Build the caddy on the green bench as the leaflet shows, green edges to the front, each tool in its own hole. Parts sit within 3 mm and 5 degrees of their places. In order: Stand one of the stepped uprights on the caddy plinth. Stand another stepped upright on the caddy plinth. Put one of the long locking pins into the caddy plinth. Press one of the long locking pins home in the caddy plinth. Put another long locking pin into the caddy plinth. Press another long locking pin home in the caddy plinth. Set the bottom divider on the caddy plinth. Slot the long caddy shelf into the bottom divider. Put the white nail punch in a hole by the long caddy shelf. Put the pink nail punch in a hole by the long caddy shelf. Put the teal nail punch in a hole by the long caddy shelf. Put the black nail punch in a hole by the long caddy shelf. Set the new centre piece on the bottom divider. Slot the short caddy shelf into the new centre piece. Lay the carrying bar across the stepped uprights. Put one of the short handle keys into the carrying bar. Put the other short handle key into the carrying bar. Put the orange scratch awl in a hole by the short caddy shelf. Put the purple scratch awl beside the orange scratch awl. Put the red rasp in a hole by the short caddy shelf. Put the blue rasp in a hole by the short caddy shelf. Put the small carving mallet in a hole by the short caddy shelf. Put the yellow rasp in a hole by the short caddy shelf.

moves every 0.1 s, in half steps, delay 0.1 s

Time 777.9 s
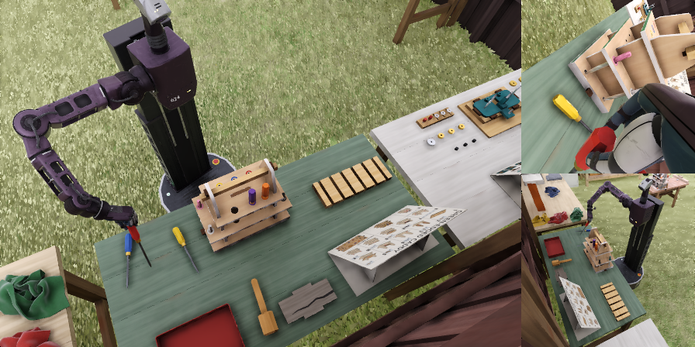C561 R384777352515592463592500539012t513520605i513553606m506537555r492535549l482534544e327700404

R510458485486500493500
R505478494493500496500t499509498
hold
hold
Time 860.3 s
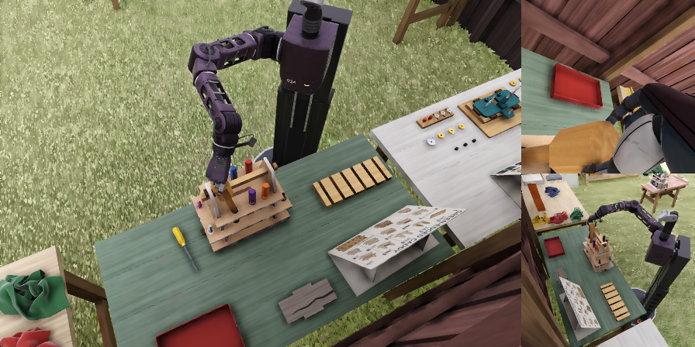C561 R468729366488599498481495402033t512508604i512568605m505538552r492536547l482535542e454685453

R504510502
R504508502
hold
hold
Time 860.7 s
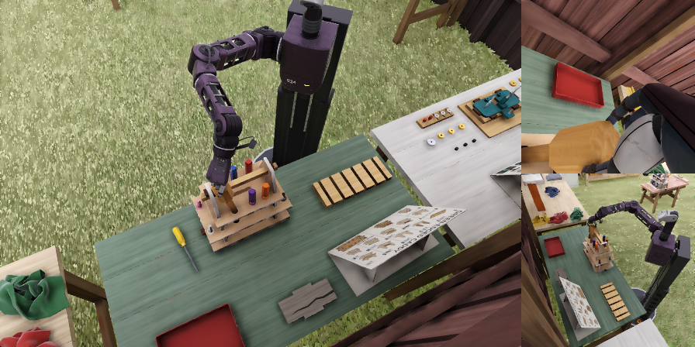C561 R468731366488599498481495402033t512508604i512568605m505538552r492536547l482535542e453686453

hold
R513504500501500507500
R523510498501500512500
R530514497502500514500e526490484
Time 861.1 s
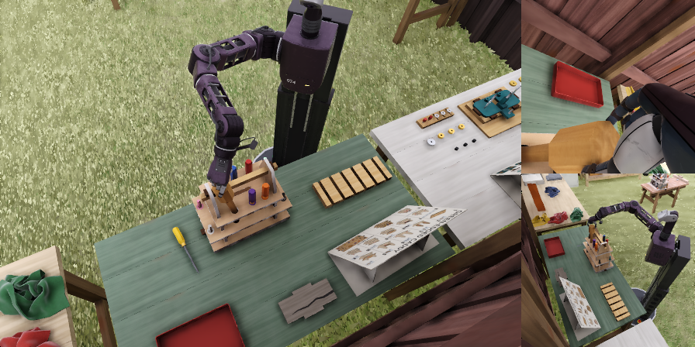C561 R470732365484599498481495402033t512508604i512568605m505538552r492536547l482535542e455686452

R530516497501500516500
R530516497503500517500
R529518496504500515500
R523526498503502513500
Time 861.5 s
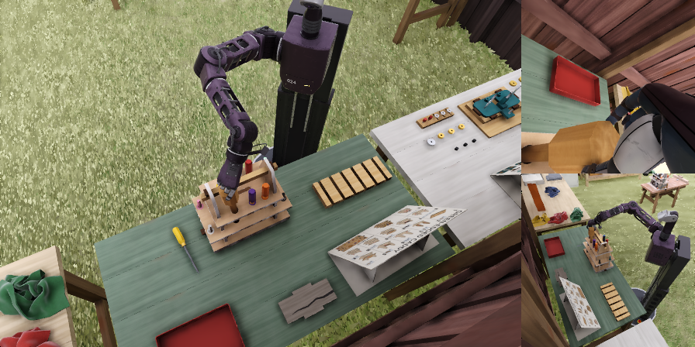C561 R475735365474597500481495402033t512508604i512568605m505538552r492536547l482535542e460685448

R519536498502500510500
R513546500
R506548501
R504540502
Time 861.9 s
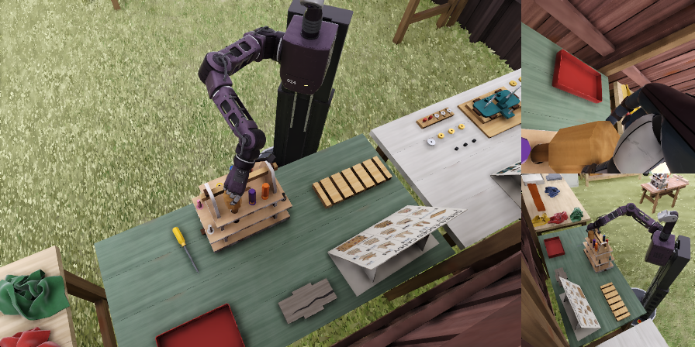C561 R477744364470595501482495402033t512508604i512568605m505538552r492536547l482535542e462688445

R504528502
R504520502
R504516502
R504510502
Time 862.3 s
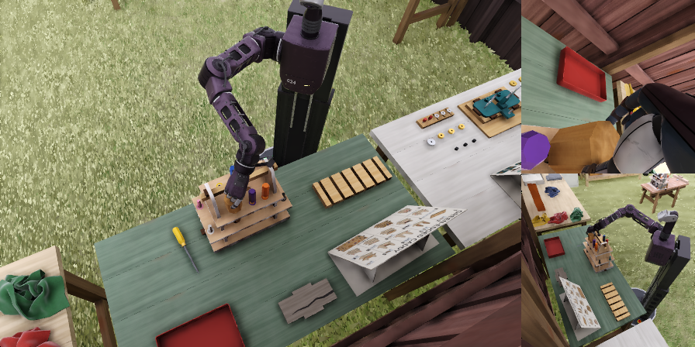C561 R477749364470595501482495402033t512508604i512568605m505538552r492536547l482535542e462691445

hold
hold
hold
R503508504e504500496
R503520504500502500500
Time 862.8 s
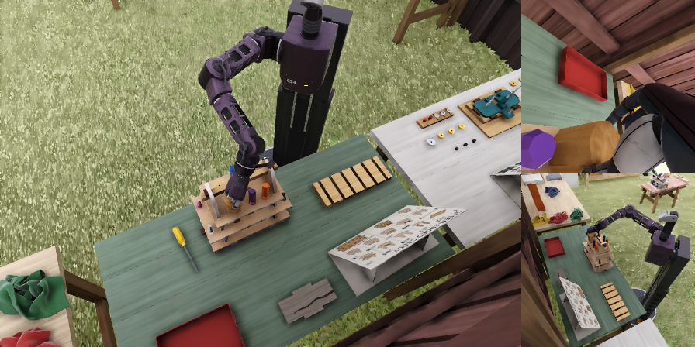C561 R477751364470595501481495402033t512508604i512568605m505538552r492536547l482535542e462692445

R504524502
R504522502
R504518502
R504514502
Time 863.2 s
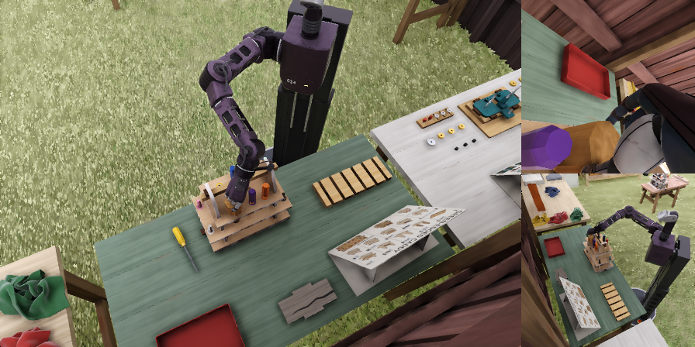C561 R477756364470595501481495402033t512508604i512568605m505538552r492536547l482535542e462694444

hold
Rt502516498
hold
hold
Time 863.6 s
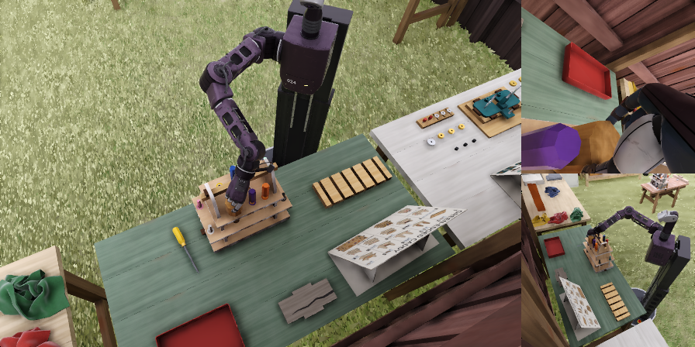C561 R477756364470595501481495402033t513508604i512569605m505538552r492536547l482535542e462695444

hold
R502500501t500512499i501488499
Rt500504500i500496500
Rt500499500i500501500
Rt500497500i500503500
Rt500495500i500505500
Rt500492500i500509500m500499504r500500503l500499501
Rt500495500m500498506r500499503l500499504
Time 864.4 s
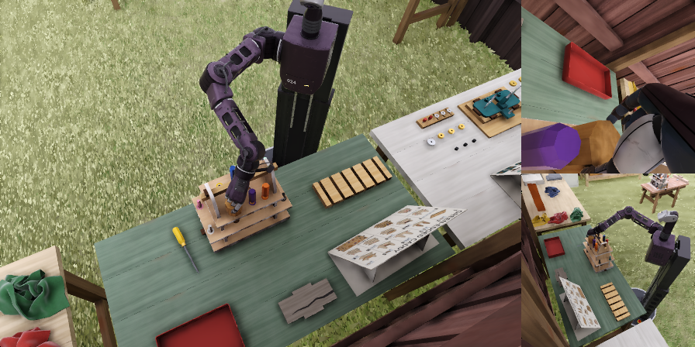C561 R476757364470595501481495402042t513502604i512575605m505537553r492536547l482534543e462695443

Rt500498500i501504500m500499506r500498506
R504494502m500500505r500499503l501499505
R504478502m500500504
R505456503m500500503r500500502l500499503
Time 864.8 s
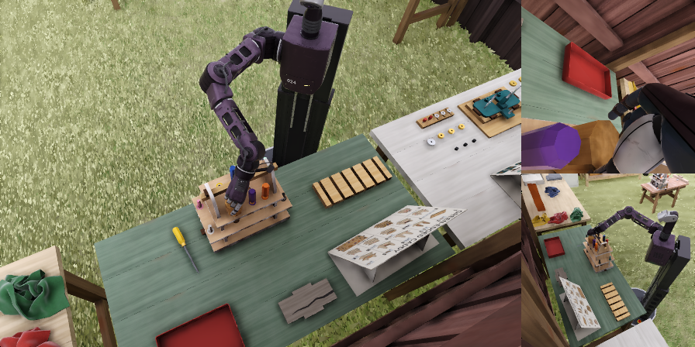C561 R477755364470595501481495402046t513499604i513579605m505536561r492534552l482533548e462694444

R510434503
R513424500l500500501e509458509
R513430500r500500502
R513444500
